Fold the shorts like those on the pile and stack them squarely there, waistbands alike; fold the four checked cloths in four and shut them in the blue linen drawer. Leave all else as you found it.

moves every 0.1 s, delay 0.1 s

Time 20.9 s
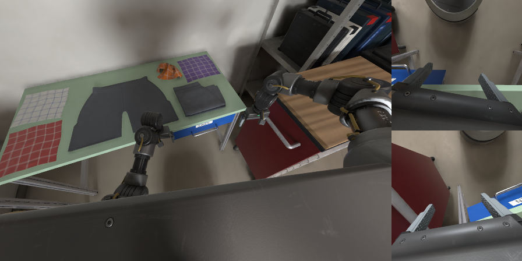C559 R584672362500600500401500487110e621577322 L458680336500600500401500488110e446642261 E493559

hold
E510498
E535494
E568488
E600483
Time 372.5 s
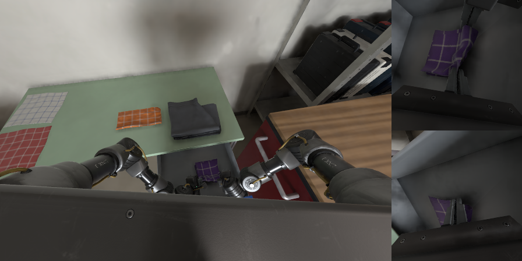C558 R541710301492589545517546413003e601612302 L512710295542577548517545412004e436626302 E503558

R501504496
L500501498
hold
hold
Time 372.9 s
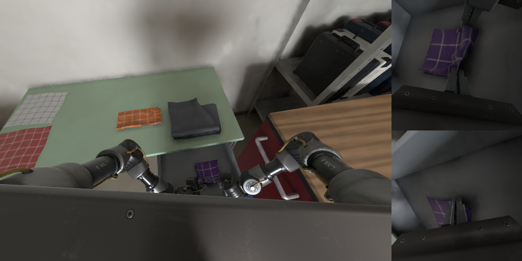C558 R542711300492589545517546413003e601614301 L513711294542577548517546413004e437627301 E503558

hold
R500498499500500500510 L500500499500500500510
R501497498500500500512e506501496 L500499499
R501497498e508502493 L500498498
R501498498500500500507e508503493 L500498498499500501513
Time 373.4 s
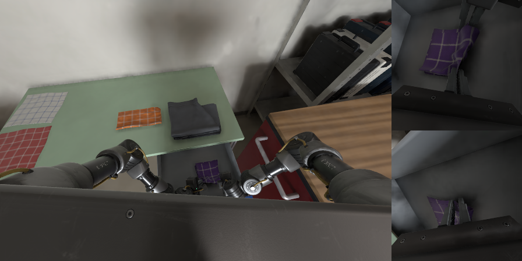C558 R542711299492589545517546413015e602614300 L513711294542577548517546413008e437627300 E503558

R500497499e506502495 L500498498
R501497499e506502495 L500498499
R501497499e507501495 L499497500
R501498499499500500500 L498497499
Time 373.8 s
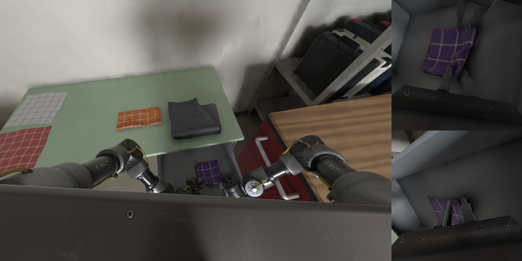C558 R542710299492589545517546413022e606615297 L513710293541578547516545412021e437627301 E503558

R502498499 L496498498499500500500
R505497500498500500500 L494498497
R506497501 L491498497498500499500
R506497501498500500506 L489497497498500499507
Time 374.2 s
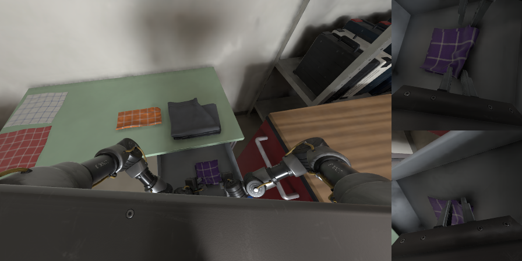C558 R543709298492590543517544412022e608615296 L511709292541578547516544412021e436626301 E503558

R506496500498500500500 L489496498498500499500
R506495500497500500500 L489494498498500500500
R504492501496500499500 L488492498496500500500
R504489502495500499500 L488489499495500499500e478493504
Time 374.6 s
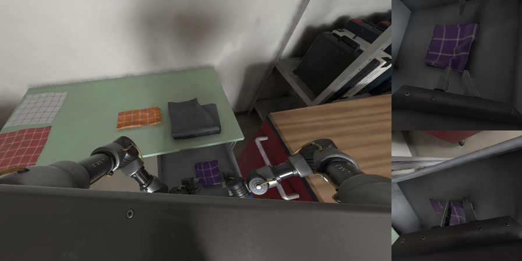C558 R546707299492591541517542411028e612614294 L507708291542579545517542411028e432625303 E503558

R504485503495500499500 L488486500495500499500e471494501
R503484504495500499500 L490483501495500499500
R502482505494500499500 L491481503494500498500
R502480507493500498500 L493480506493500498500
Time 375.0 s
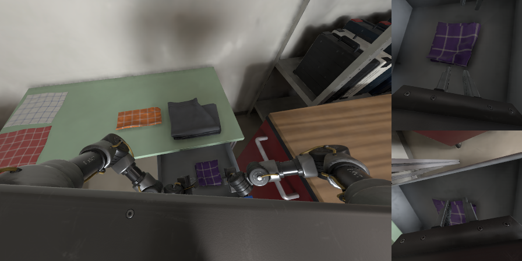C558 R547701300493594534517535408028e618615288 L502701291543582538517534408028e421620306 E503558

R502478509492500498500 L493478508492500498500e471483507
R500476512492500498500 L494476510492500499500e469483504
R499473514492500498500e480483533 L493473512492500499500
R499473514493501497500e480473541 L494473513493500499500
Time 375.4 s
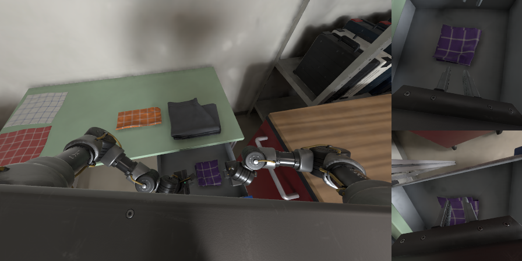C558 R547694303494597525518526405028e614615291 L499694294545584531518525405028e412615307 E503558

R500482510495501498500e485477531 L497481510495500499500
hold
hold
L500500498
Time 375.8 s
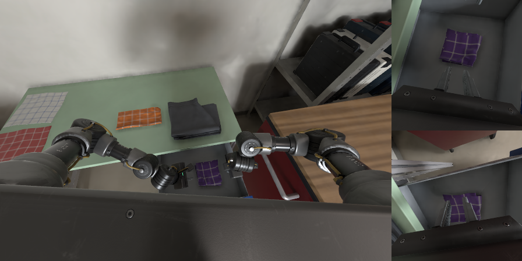C558 R547686307496598519518519403028e610607301 L498686298546585525519519404028e408608311 E503558

hold
hold
R497500501 L494494502498497500500
R496501502e495495507 L488487503496494501505
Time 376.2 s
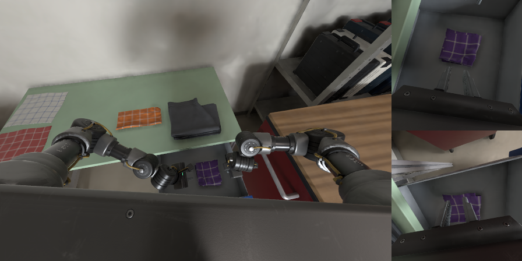C558 R547686307496598519518519403028e610607302 L498686298546585525518519404028e408608312 E503558

R494501502501499500500e493494509 L484481505495492501500
R494501501e493494508 L483480505494491502500
R494502501501500500500e492496507 L481480506493490502500
R494502501e492496507 L479479507492490502507
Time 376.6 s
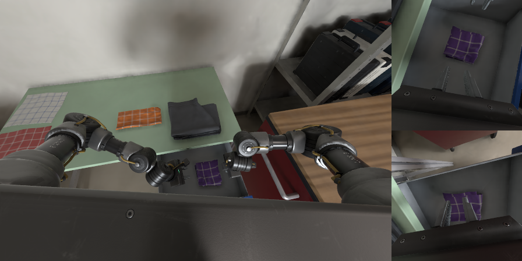C558 R545687307496598520519520404028e607605305 L493680299542587524528513405033e405602315 E503558

R493502500501500500500e491497507 L477480508492489502500
R492502500e491496508 L476480509492488503500
R492503500501500500500e490497507 L474480509491487503500
R492503500501500500495e490498506 L473481511491487503508
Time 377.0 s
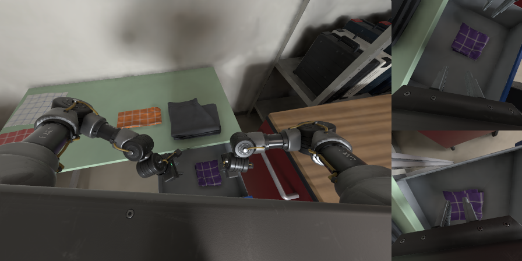C558 R543688308496598521518521404028e604604308 L484672302537591521542504409040e404590322 E503558

R492503498502500500500e490501504 L471482512491486503500
R491503498e491503503 L470483513492485503505
R490504496502500501500 L468482515492484504500
R490504495502500501500 L466482517493484504506
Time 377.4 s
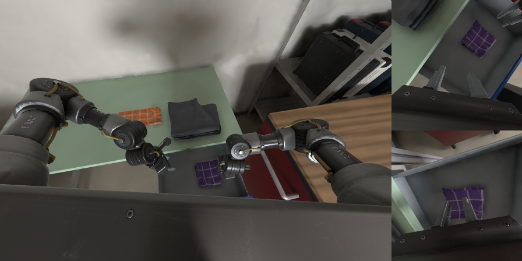C558 R539689307496597523518523404028e599604309 L473665307530594517558496419053e399576325 E503558

R489505493502500501500 L466483518493483504500
R489505492502500500500 L465484519493483504505
R489505492502500500495 L464485521492483504500
R490505493503500500500 L464488523492482504506
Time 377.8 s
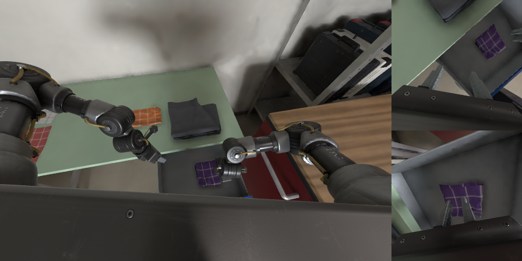C558 R535691305495597525518526405023e595607308 L459658314522597513575492435064e391563323 E503558

R492506493 L465491525492482504500e483475489
R492507493502500500500 L467494528493483505505e488479493
R493507495502500501500 L469498532495483504500
R493508495502500501495 L469501536496483504505
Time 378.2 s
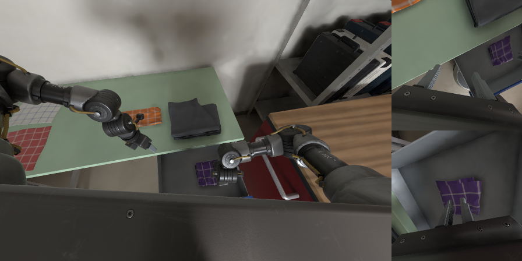C558 R532693302495596528518528406018e591611307 L446654323514599507589490456075e383553318 E503558

R493507495 L469503540497483504500
R493507495502500500500 L469503543497484504505
R494508496 L470505545497484503500
R495509496 L472506545498485503505
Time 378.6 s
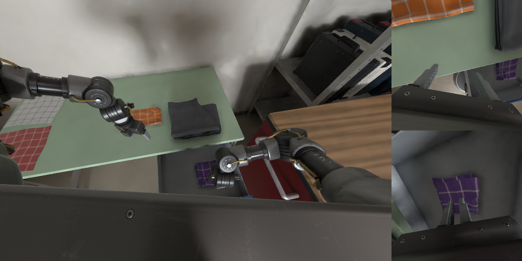C558 R529696300494595530518531407013e589614305 L433655339508600505597493478085e381552317 E503558

R496509497502499501500 L474507544498485504500
R496509498 L477508542498485504504e518504513
R497509498 L481508539498485503500e520505515
R497509498501500500496 L484509536498487503500
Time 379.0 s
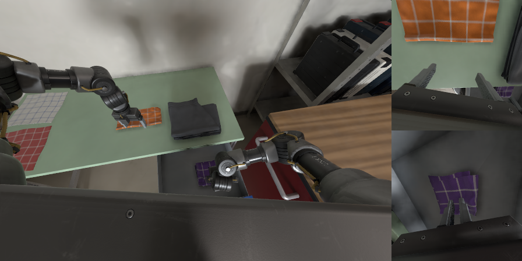C558 R527700299494594533518533407013e588616304 L422658358503600502600497501094e387553321 E503558

R498510499 L488512532499490502500
R499511499 L490516529500494501500
R499512500 L493520526500496501500
R499512501 L493523524
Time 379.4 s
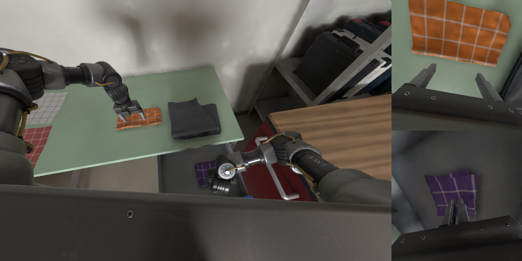C558 R526704299494594533518534408008e587616304 L417662369501600500599499513094e393557325 E503558

R499512501 L495526521501498500500
R499512502 L495527519501498500506
R499511501 L496526517501497500500
R500509502 L497524515
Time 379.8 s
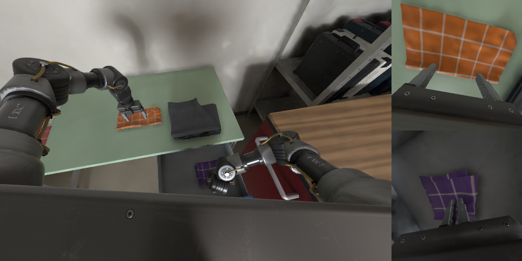C558 R526709299494594533518534408008e586616304 L415672378500600500599500517094e402567328 E503558

R501506501 L498516509
hold
hold
L500499500
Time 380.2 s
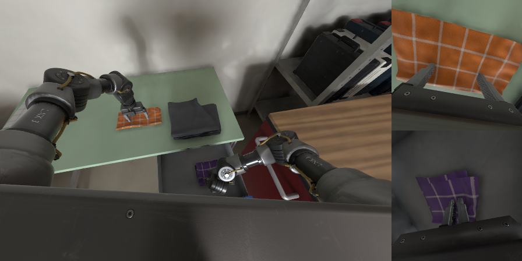C558 R525712300494594533518534408008e585616304 L414679382500600500598500518100e410574330 E503558

hold
R500500500
hold
hold
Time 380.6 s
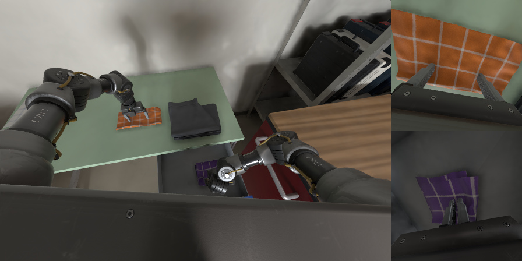C558 R526712300494594533518534408008e585616304 L414679382500600500598500518100e410574330 E503558

hold
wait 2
R500501499
hold
hold
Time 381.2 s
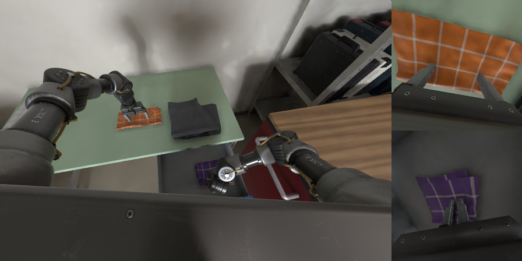C558 R525712299494594533518534408008e585616304 L414679382500600500598500518100e410574330 E503558

hold
L501500500
R501501500 L501502500
R501502500 L501503500
L500504500
R500502500 L500504500
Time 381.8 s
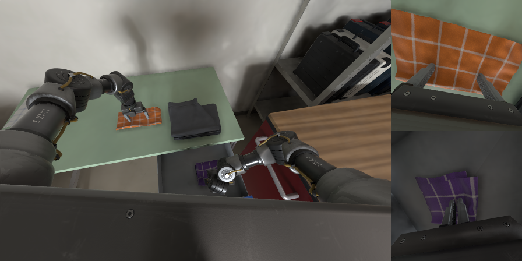C558 R526712299494594533518534408007e585616304 L414679382500600500598500518100e410574330 E503558

L500504499
L500503500
L500503500
hold
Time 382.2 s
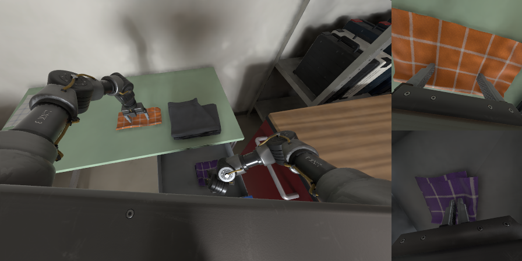C558 R526712300494594533518534408007e585616304 L414681382500600500598500518100e411576330 E503558

hold
R500501500
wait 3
R500501502 L501501496
R500501504 L501501493
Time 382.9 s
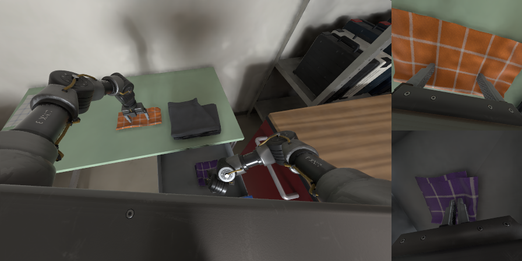C558 R525712300494594533518534408007e585616304 L414681382500600501598500518100e411576330 E503558

R499501507 L502501489
R499500508 L502501487
R498499509 L503501486
R498499510 L503501485
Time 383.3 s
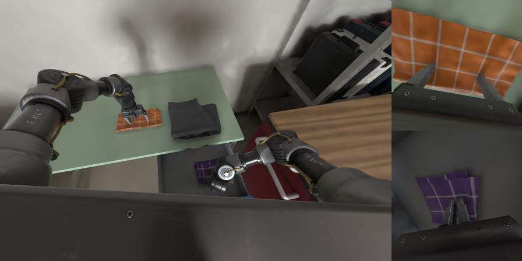C558 R525712302494594533518534408008e585616305 L415681378500600501598500518100e406574329 E503558

R498499510 L503501484
R498499509 L503501484
R498499509 L503501485
R498500509 L503501486
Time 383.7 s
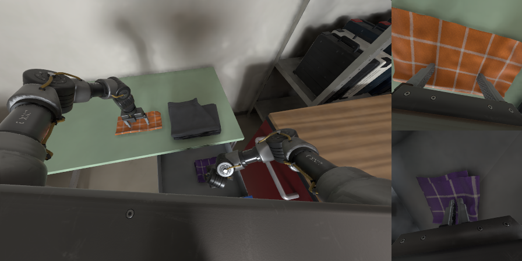C558 R524712305494594533518534408008e584615305 L416681372500600501598500518100e401572327 E503558

R499501508 L502501487
R499501506 L502501489
R499501504 L501501493
hold
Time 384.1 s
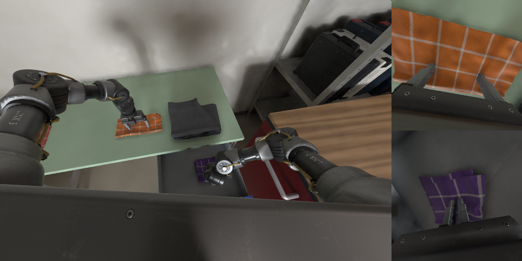C558 R524712308494594533518534408008e584614306 L417681368500600501598500518100e397571325 E503558

hold
hold
R500500501 L501501497
R500500504 L501501494
R499500506 L502501490
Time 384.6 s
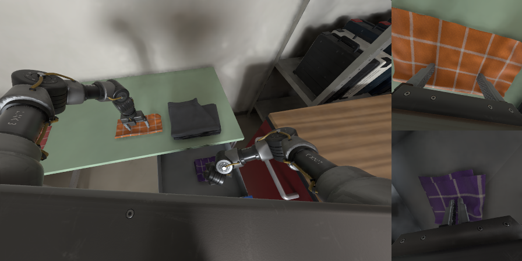C558 R524712309494594533518534408008e584614306 L417681367500600501598500518100e396571325 E503558

R498500508 L502501488
R498500508 L503501486
R498499509 L503501485
R498499510 L503501484
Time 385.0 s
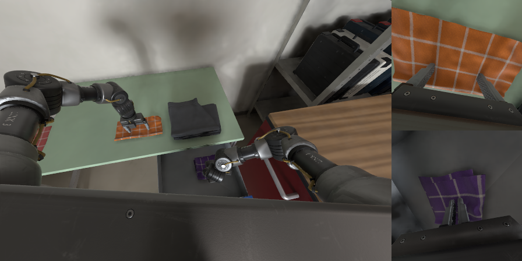C558 R523712312494594533518534408008e583613307 L418681362500600501598500518100e393570323 E503558

R498499511 L503501483
R498500511 L503501482
R498501511 L504501481
R498501512 L504501481
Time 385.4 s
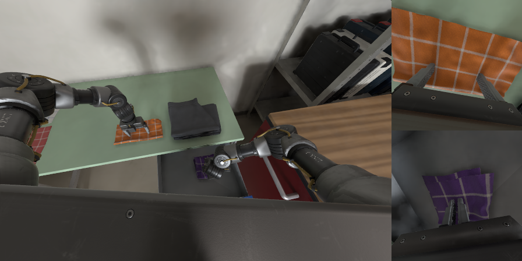C558 R522712316494594533518534408008e582612308 L419681356500600501598500518100e390570321 E503558

R498501512 L503501482
R498501511 L503501482
R498502511 L503501483
R498501510 L503502484
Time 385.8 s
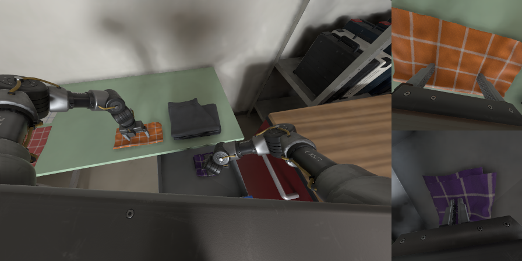C558 R522712321494594533518534408008e581612309 L421681349500600501598500518100e387570319 E503558

R498499509 L503501485
R499499508 L503501486
R499499507 L503501489
R499500505 L502501492
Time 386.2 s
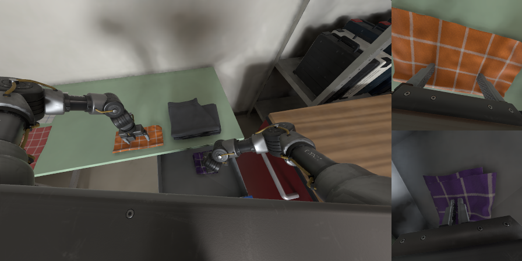C558 R521712324494594533518534408008e580611310 L422681343500600501598500518100e384570317 E503558

L501501495
R500500501
hold
hold
R502491495499501500500 L500492499501499500500
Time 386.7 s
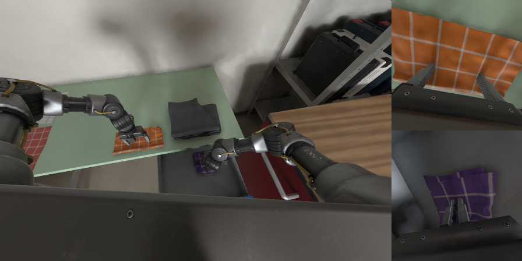C558 R521712325494594533518534408008e580611310 L422681342500600500598500518100e383570317 E503558

R503481491498501500506 L500484497503499501492
R504473489497500500500 L501480496505500501500
R506471489496499500500 L502483494506500501487
R509467490496499499500e509485509 L502487493507500501500
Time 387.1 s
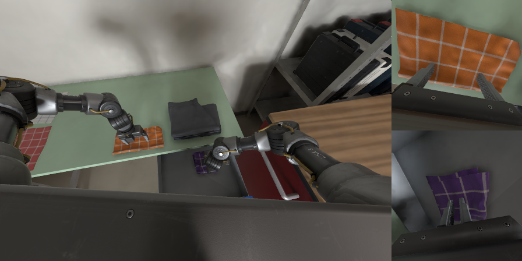C558 R522706322494595531518532407014e583609310 L422676341499600504598500519097e381568315 E503558

R511464491495499498509e507481512 L502490491508500501493
R514461493494499498500e508478513 L502493488509500502500
R517459494493499498505e510473515 L502494486510500502494
R520459496493498498500e510462519 L502495486511500502500
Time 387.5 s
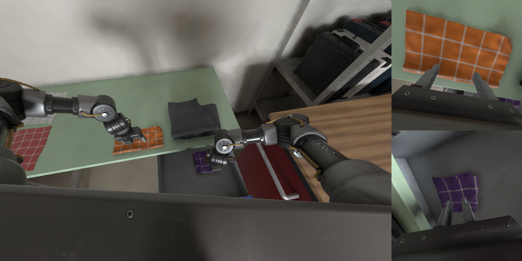C558 R526692318495597525519526405023e587602314 L423672338497599515598500519080e378566313 E503558

R523460499493497498505e510452521 L503496488511500502494
R526462505494494497500e514446520 L502498490510500502500
R529463510495491497505e520447514 L501500491509500502495
R534463515495489497500e530452506 L501501491508500502500
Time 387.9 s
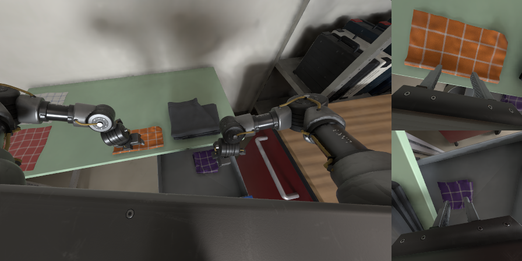C558 R535676318496598517524517405033e592585322 L424670333494596529598500519068e375568310 E503558

R537465518495488498504e536458498 L502500492508500502495
R539468522496488498500 L503500493508500501500
R540472524496489498500 L502500494508500501500
R538478524496489498500 L500500495508500501500
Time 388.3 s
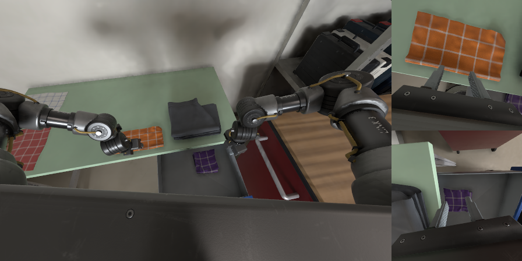C558 R548662325497599511539511409042e606568322 L424670330492592539598500519058e375571309 E503558

R536481524497488498500 L500500496506500501500
R535484525498487498500 L500501497505500501500
R534486525499487499500 L501501498504500501500
R533489525499487499500 L501501498504500501500
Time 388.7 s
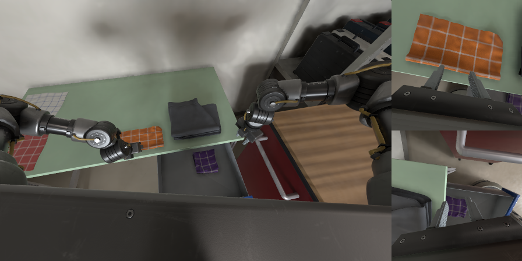C558 R563654335498600506554506416042e618559317 L425670328491588547598500519058e374575307 E503558

R530490525499488499500 L501501499503500501500
R528493523499489499500 L500502499503500500500
R526494522500490499509e508489495 L500502500502500500492
R524496521500491499500 L499501500502500500500
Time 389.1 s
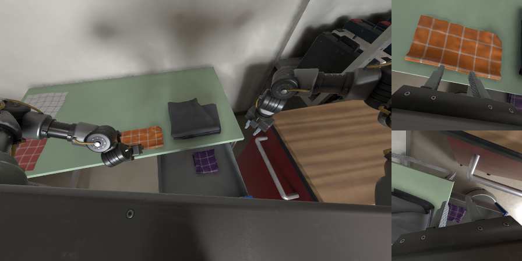C558 R576650345498600504569504427042e624554313 L424671328490585551598500519058e373577305 E503558

R521497519500492499500 L501500500502500501500
R514499512
L501500500501500500500
R501500500
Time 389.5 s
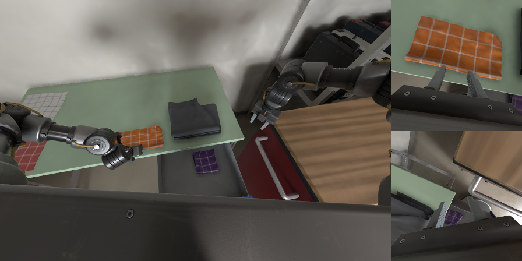C558 R583649351499600504575503434051e625552313 L425671328489584553598501519050e373578305 E503558

R499499499500500500500
hold
R500500500
hold
